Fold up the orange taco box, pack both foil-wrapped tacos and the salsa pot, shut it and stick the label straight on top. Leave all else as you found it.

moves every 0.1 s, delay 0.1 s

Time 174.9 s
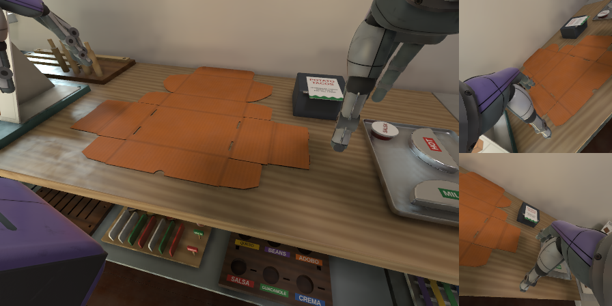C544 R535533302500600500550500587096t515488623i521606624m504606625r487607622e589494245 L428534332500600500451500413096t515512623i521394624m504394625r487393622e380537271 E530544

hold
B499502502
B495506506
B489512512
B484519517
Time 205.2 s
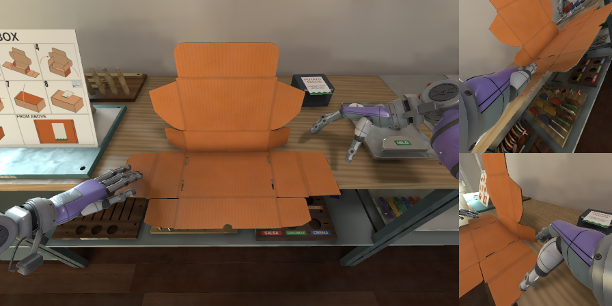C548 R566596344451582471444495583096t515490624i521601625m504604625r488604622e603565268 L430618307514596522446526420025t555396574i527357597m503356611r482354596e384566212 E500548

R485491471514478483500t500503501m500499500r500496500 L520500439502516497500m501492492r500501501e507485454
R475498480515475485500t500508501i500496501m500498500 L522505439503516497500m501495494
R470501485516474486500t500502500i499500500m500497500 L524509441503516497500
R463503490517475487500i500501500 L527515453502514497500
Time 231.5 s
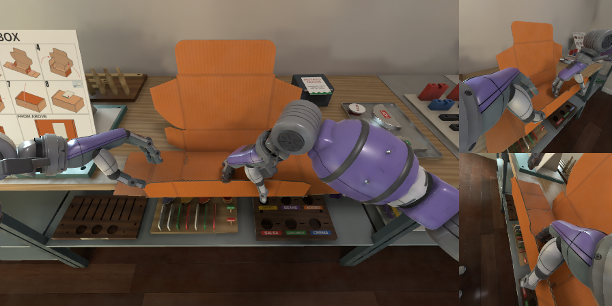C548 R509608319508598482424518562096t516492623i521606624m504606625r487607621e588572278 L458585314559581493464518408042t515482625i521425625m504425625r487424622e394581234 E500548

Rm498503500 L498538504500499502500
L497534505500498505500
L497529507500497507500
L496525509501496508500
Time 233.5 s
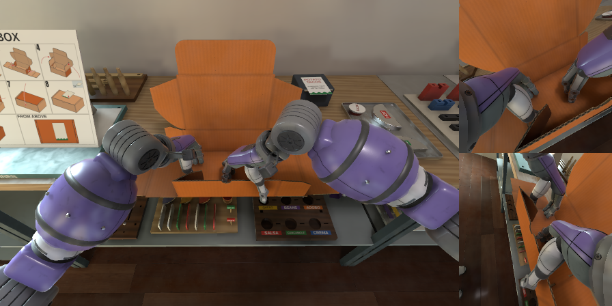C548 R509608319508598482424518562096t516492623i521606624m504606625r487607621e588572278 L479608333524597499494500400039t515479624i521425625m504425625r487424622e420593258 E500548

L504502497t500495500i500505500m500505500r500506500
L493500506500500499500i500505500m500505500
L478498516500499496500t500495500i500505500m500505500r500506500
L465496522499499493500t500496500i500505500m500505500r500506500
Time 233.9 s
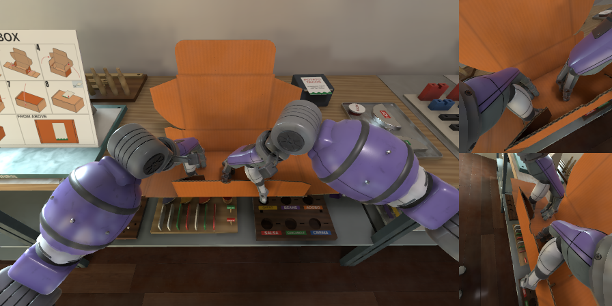C548 R509608319508598482424518562096t516492623i521606624m504607625r487607621e587572278 L479608332524597499493501400030t515475625i521430625m504430625r487430622e421594257 E500548

Rm499502501 L455495521499502491500t500496500i500505500m500505500r500506500
L449493517499505489500t500496500i500505500m500505500r500506500
L445491514499506488500t500496500i500505500m500505500r500506500
L445488517499507489500t500496500i500505500m500505500r500506500
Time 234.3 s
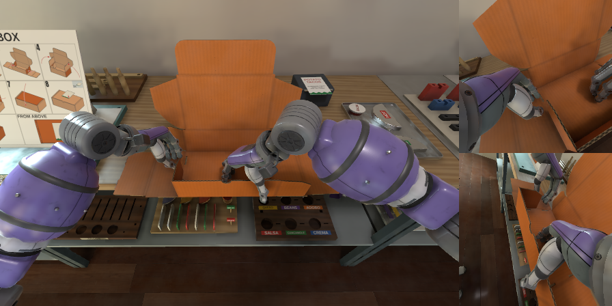C548 R509608319508598482424518562096t516492623i521606624m504606625r487607621e588572278 L461605339537593496489500401019t515470625i521436625m504436625r487437622e411589255 E500548

L452489525499506491500t500495500i500505500m500505500r500506500
L464493534500505493500t500495500i500505500m500505500
L479499546502503497500t500495500i500504500m500504500
L495504553504501501500t500491497i500506498m500503499
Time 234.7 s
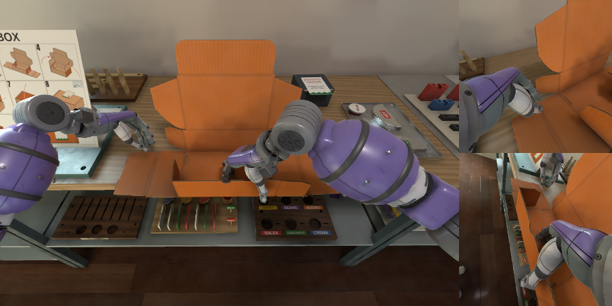C548 R509608319508598482424518562096t516492623i521606624m504606625r487607621e588572278 L443601351548587492481502402008t515465625i521442626m504442626r487443622e404581259 E500548

L507507554505501502500t500498500i500501500m500501500
L513508548504502502500
L522510535504503501500
L530511522503504500500
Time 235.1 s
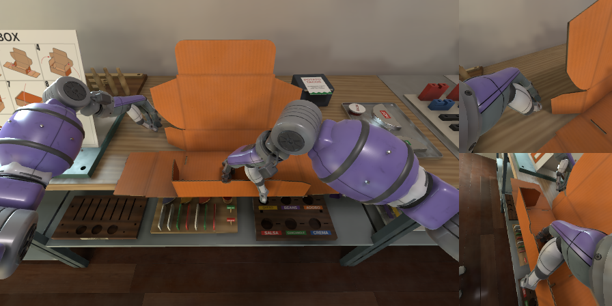C548 R509608319508598482424518562096t516492623i521606624m504606625r487607621e588572278 L445603371547588496478507403003t515462624i521444625m504444625r487444622e414575276 E500548

Rm498503501 L535512510503506498500
L536511502502506497500
L525509494500505497500
L511505488499504497500
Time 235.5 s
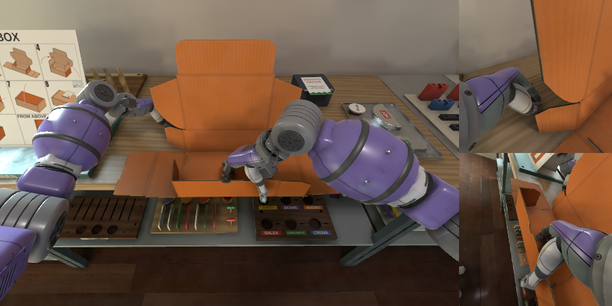C548 R509608319508598482424518562096t516492623i521606624m504606626r487607621e588572278 L459607374549587495471511405004t515462625i521444626m504444626r487444622e423575281 E500548

L496502481498503497500
L487500475498503498500
L486499472500505499500
Rm498503500 L488499470503508499500
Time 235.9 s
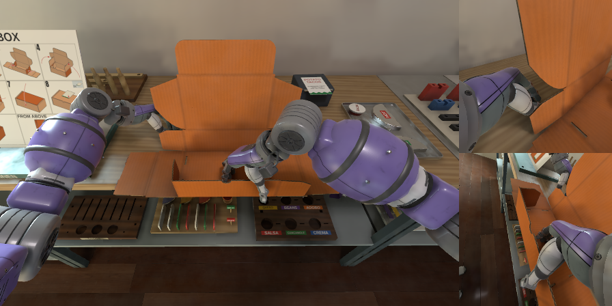C548 R509608319508598482424518562096t516492623i521606624m504606626r487607621e588572278 L457608365551585491466510406003t515462625i521444626m504444626r487444622e420579276 E500548

L493499469508512498500t499501500
L497501468514515498500
L502502469521516498500
L506503473526517497500
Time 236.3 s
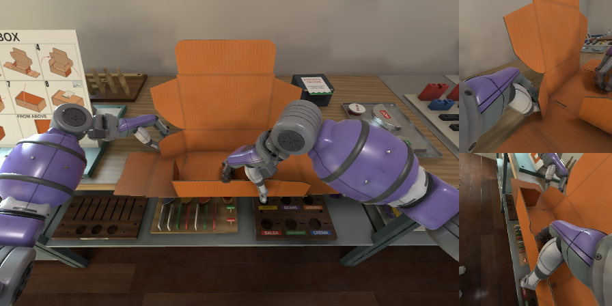C548 R509608319508598482424518562096t516492623i521606624m504607625r487607621e588572278 L455607352551586495451525417004t514462624i521444626m504444626r487444622e414585265 E500548

L510503477529519496500
Rt500500501 L514503481529520495500t501500500i500501500
L517502485528522496500
L519502488527524499500i500501500
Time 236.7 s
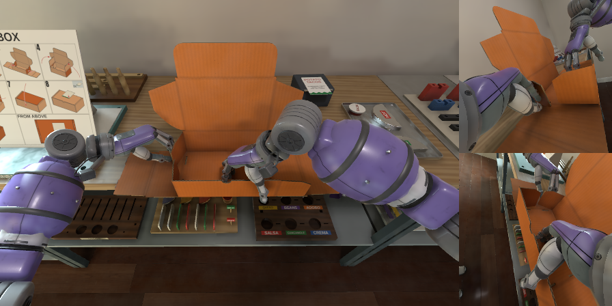C548 R509608319508598482424518562096t516491623i521606624m504607625r487607621e588572278 L460608343558580515435556450004t515463625i521444626m504444626r487444622e415592255 E500548

Rt500501500 L521500493524526503500
Rm498502501 L523500496521527508500
Rt500501500 L524499500519525515500i500499500
L526499504517522520500
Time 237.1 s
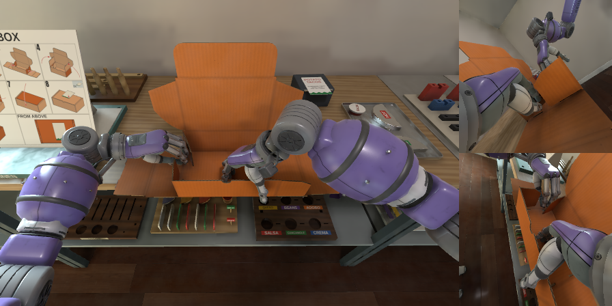C548 R509608319508598482424518562096t516492623i521606624m504607625r487607621e588572278 L468607340559578520420561498003t515463624i521445626m504444625r487445622e419591260 E500548

L526500509513515525500
L523501513510508527500r500498500
Rm499502501 L516501512507503521500
L508501508503500511500
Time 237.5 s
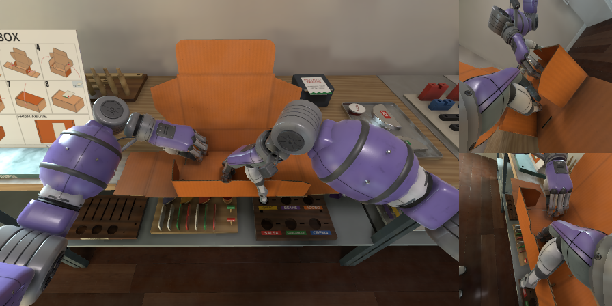C548 R509608319508598482424518562096t516492623i521606624m504607625r487607621e587572278 L478608344533591526407527523004t515462624i521444626m504444625r488445621e422585271 E500548

L503501504501499505500r500498500
hold
hold
hold
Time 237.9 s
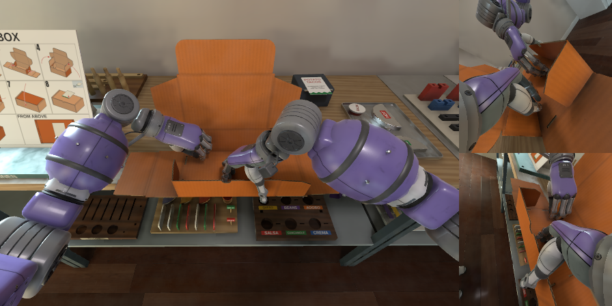C548 R509608319508598482424518562096t516492623i521606624m504607625r487607621e588572278 L479608345526592528405520523004t515462624i521444626m504444625r488443621e423584273 E500548

hold
Lr500500501
hold
L499501501499500498500
L491501496495498489500
L482500491491496480500t500503500i500498500m500498500r499497500
R502509499 L474499491487491477500t500508500i500492500m500492500r500494500
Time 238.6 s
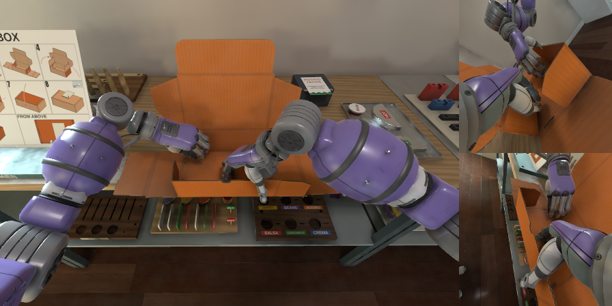C548 R509608319508598482424518562096t516492623i521606624m504607625r487607621e587572278 L478608344532591526406527521004t515462624i521444626m504444625r488443622e422584272 E500548

L472497495484486480500t500513500i500487500m500487500r500488499
L472496501481481489500t500511500r500488499
Rt499500500m498502502 L474495506479479498500i500493500r500488499
L475495507477479499500r500491500
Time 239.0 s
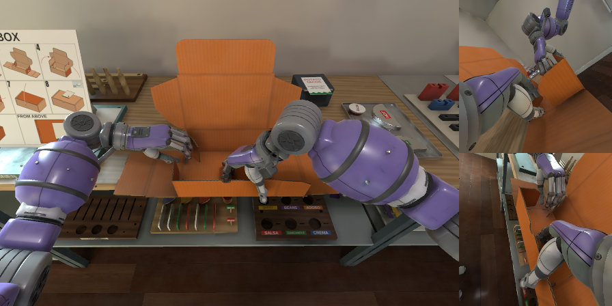C548 R509608319508598482424518562096t516492623i521606624m504607625r487607621e588572278 L466606341551585514416553489028t515475624i521432625m504431625r487431621e418588265 E500548

L473496506476480495500r500498500
L471497504475480490500r500503501
L474499502478483489500
Rm498502500 L483500501486489492500r500503500
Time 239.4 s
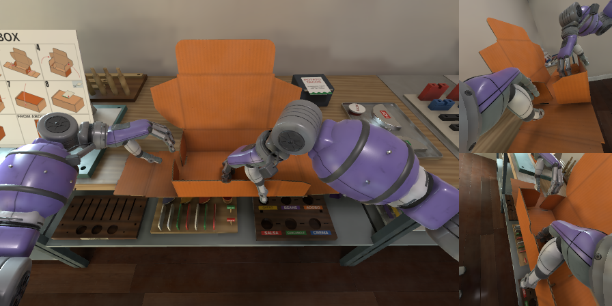C548 R509608319508598482424517562096t515492623i521606624m504606626r487607621e588572278 L454604342557582500430549448031t515476624i521430625m504430626r487427622e413586262 E500548

hold
hold
hold
hold
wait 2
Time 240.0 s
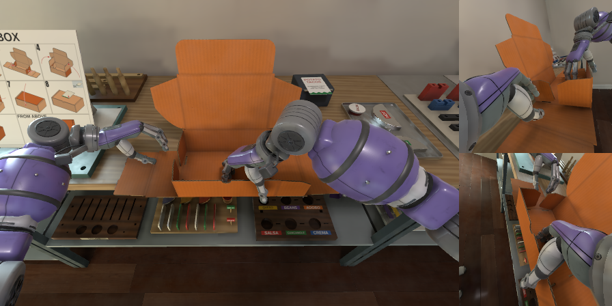C548 R509608319508598482424518562096t515492623i521606624m504607625r487607621e588572278 L452603342561579497435548441031t515476624i521430625m504430626r488429621e412587260 E500548

Rm499501500
Rt500501500
Rm499501501
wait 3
L500501501499500500500
hold
hold
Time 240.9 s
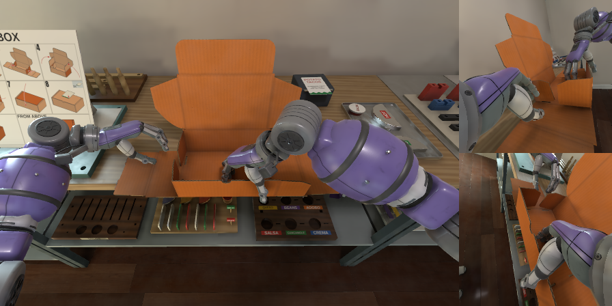C548 R509608319508598482424518562096t515492623i521606624m504607625r487607621e588572278 L452603342561579497435547440031t515476624i521430625m504430626r488429621e412587260 E500548

Rt501500500
hold
Rm499501502
hold
Rt499500500
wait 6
Rm499501500
Rt499501500
hold
Rm499501501
hold
hold
hold
hold
hold
Rm499501502
hold
hold
hold
hold
Rm498501501
hold
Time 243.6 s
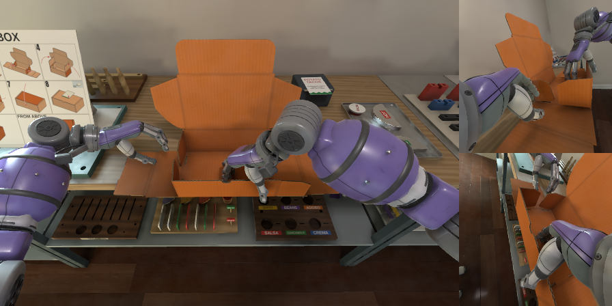C548 R509608319508598482424518562096t515492623i521606624m504607625r487607621e588572278 L452603342561579497435547440031t515476624i521430625m504430626r488429621e412586260 E500548

hold
hold
hold
hold
hold
Rm499501501
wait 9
Rm499501500
hold
hold
hold
Rt500500501
hold
Rm499501502
Rm499500502
Rt500501500
hold
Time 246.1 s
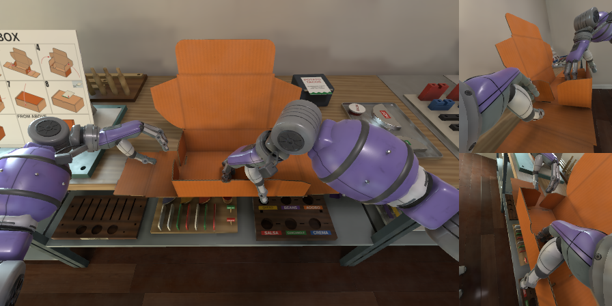C548 R509608319508598482424518562096t515491623i521606624m504607625r487607621e588572278 L452603342561579497435547440031t515476624i521430625m504430626r488429621e412586260 E500548

hold
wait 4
R504509500496496497500m498501502e498496505 L499501509491492495500t500501500i500499500m500499500
R505509501496493497500 L498502517482485490500t500506500i500494500m500493500r500494500
R504509502496494497500 L498503520478481487500t500512500i500488500m500488500r500488500
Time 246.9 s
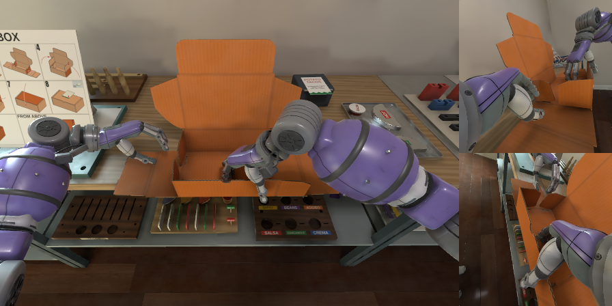C548 R509608319508598482423518561096t516492623i521606624m504606625r487607621e588571278 L452603343563578496439546436031t515476624i521430625m504430626r488429621e412587260 E500548

Rm499500501 L499503519479481487500t500516500i500484500m500484500r500485500
R503510499 L502504517479481488500t500516500i500485500m500485500r500485500
L507503516479482489500
Rm500499501 L518502512485488492500
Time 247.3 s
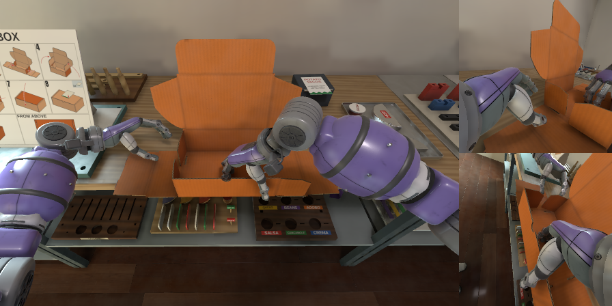C548 R509608320509598483419517557096t516491623i521606624m503608626r487607621e588570279 L452604351578562493467530411063t515492625i521414626m504414626r487414622e414587261 E500548

L528502507493495496500
Rm500498501 L531502501498500499500
L527501496500502500500
L515500488500505500500
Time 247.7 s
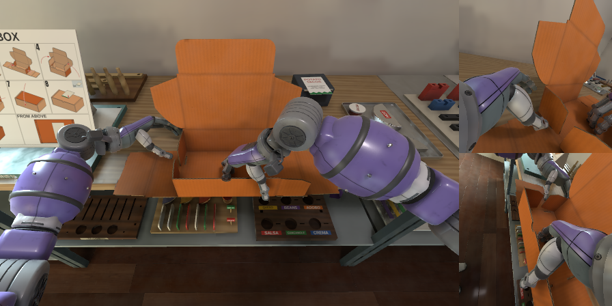C548 R509608320509598483419517557096t516491623i521606624m504608625r487607621e588570279 L462604354583555493479519404073t515497625i521410626m504409626r487409621e418590261 E500548

L504499483500506500500
Rm499497502 L498499487500504500500
L496500494
L483501501500498500500
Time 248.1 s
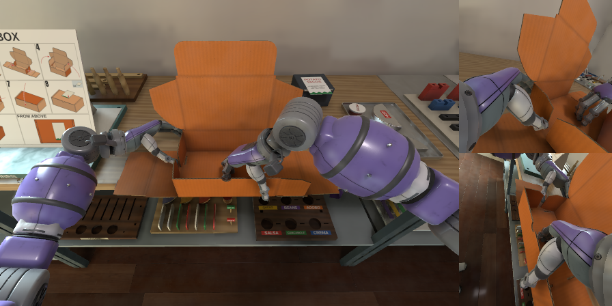C548 R509608320509598483420518557096t516491623i521606624m504608625r487607621e588570279 L466604348582555487473520406074t515498625i521408625m504409626r487409621e418591259 E500548

Rt499501500m500496502 L467501504501497500500
L456500498505499501500
L455498491511503504500
Rm500496502 L468497486519506508500
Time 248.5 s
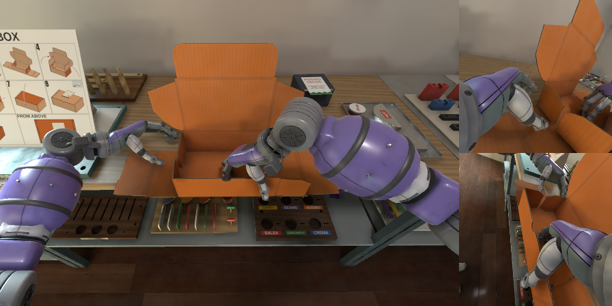C548 R509608320509598483420517557096t516492623i521606624m504608625r487607621e588570279 L454603347582556491475522406073t515498625i521409626m504409626r487409621e414590257 E500548

R503509498 L485496485526508511500
Rm500495502 L495495484530509513500
L497495482532510513500
L495496477532507511500
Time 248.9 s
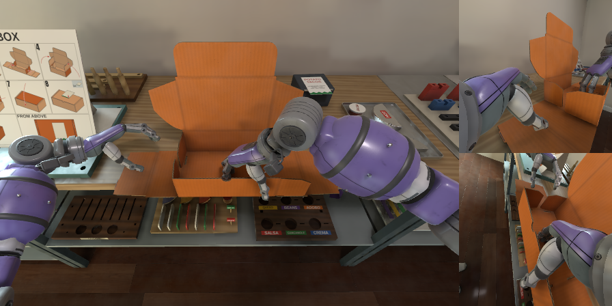C548 R509608320509598483420517557096t516492623i521606624m504608625r487607621e588570279 L445602341573568505460547421073t515498625i521409626m504409626r487409621e410591250 E500548

L491499471530502506500
Rm499494501 L485504462519492495500
L479509457506483483500
L476511456497479477500
